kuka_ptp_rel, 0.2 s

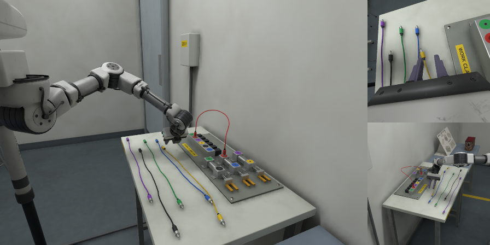R joints -50 105 116 102 -72 -97 37, 734 194 908, -2 69 -72, 100 1 -1, 28. Torso joints 676. Base. Camera 431 -699 1335, 37 87 -33, 92 -38 1

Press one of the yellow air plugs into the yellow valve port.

PTP_REL {A1 -1.10, A2 -0.54, A3 -0.21, A4 0.21, A5 -0.89, A6 -0.49, A7 -1.40}
GRIP(24.5)
